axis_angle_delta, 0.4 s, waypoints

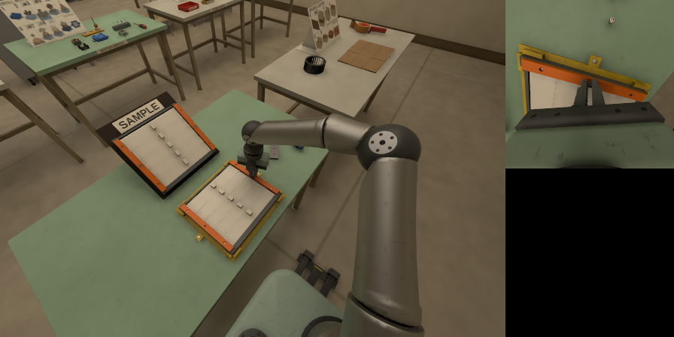R 342 489 51, -1 0 -100, 41 -91 0, 7. Base. Camera -11 197 713, 45 38 -81, 64 -77 0

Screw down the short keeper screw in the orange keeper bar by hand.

position: 0.0 0.0 0.0; rotation: -0.01 -0.01 -1.00 49.7; gripper: 0.0
base: 0.0 0.0 0.0
